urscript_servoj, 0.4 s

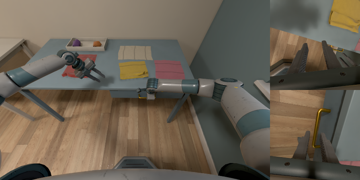R joints 63 27 -96 96 -137 71 -11, 632 -106 793, 34 0 -94, 94 0 34, 28. L joints 64 51 -73 94 85 -59 -113, 682 246 950, 25 -44 -86, 42 -75 51, 39. Torso joints 804. Base. Head 0 52. Camera 132 1 1521, 61 0 -79, 0 -100 0
servoj([1.1007, 0.4764, -1.6712, 1.6804, -2.3895, 1.2377, -0.1834]) # right
rq_move(199) # right
servoj([1.1185, 0.8942, -1.2722, 1.6392, 1.4900, -1.0324, -1.9797]) # left
rq_move(177) # left
set_torso([0.804])
set_base([0.000, 0.000, 0.0000])
set_head([-0.0018, 0.9082])

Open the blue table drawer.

servoj([1.0672, 0.4493, -1.6799, 1.5858, -2.4111, 1.1750, -0.2127]) # right
set_base([0.000, 0.000, -0.0001])
